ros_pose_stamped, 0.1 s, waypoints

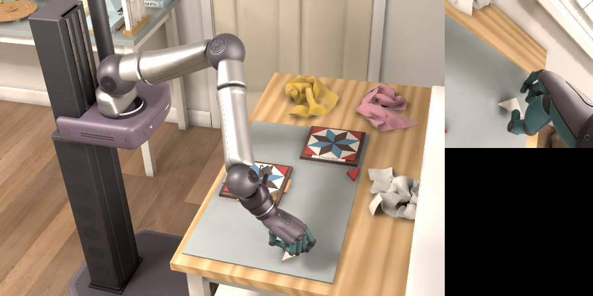R 628 -265 29, 0 0 -100, 100 -4 0, 22, tips 17 21 107, 17 72 108, 6 44 74, -10 41 66, -21 39 60. Base. Camera 891 -1338 1123, -30 76 -57, 94 32 -7
pose: {position: {x: 0.6280, y: -0.2655, z: 0.0287}, orientation: {x: -0.721, y: -0.693, z: -0.002, w: 0.001}}
gripper: {position: 0.0224}
thumb: {thumb_x: 0.0168, thumb_y: 0.0207, thumb_z: 0.1068}
index: {index_x: 0.0168, index_y: 0.0724, index_z: 0.1077}
middle: {middle_x: 0.0064, middle_y: 0.0438, middle_z: 0.0739}
ring: {ring_x: -0.0099, ring_y: 0.0407, ring_z: 0.0660}
little: {little_x: -0.0212, little_y: 0.0393, little_z: 0.0597}
base: {forward: 0.0000, left: 0.0000, turn_left: 0.000}

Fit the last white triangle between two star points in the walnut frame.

pose: {position: {x: 0.6288, y: -0.2654, z: 0.0077}, orientation: {x: -0.717, y: -0.697, z: -0.001, w: 0.000}}
thumb: {thumb_x: 0.0160, thumb_y: 0.0211, thumb_z: 0.1070}
index: {index_x: 0.0162, index_y: 0.0717, index_z: 0.1080}
middle: {middle_x: 0.0064, middle_y: 0.0439, middle_z: 0.0731}
ring: {ring_x: -0.0099, ring_y: 0.0407, ring_z: 0.0652}
little: {little_x: -0.0210, little_y: 0.0394, little_z: 0.0599}
base: {forward: 0.0001, left: -0.0004, turn_left: 0.000}
